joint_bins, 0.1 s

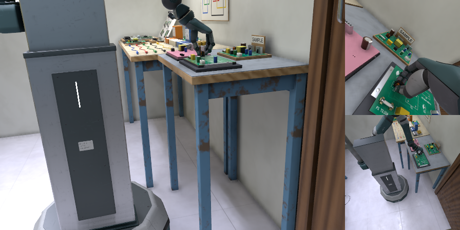R joints 93 41 125 -24 3, 51 -486 844, 3 -1 -100, -9 -100 1, 10, tips 15 34 124, 23 58 125, 7 60 124. Torso joints 673. Base. Camera -1131 -74 993, 93 -21 -31, -24 -97 -6

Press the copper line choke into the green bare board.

128 127 128 129 128 0 128 128 128 128 128 128 128 128 128 128 128 128 128
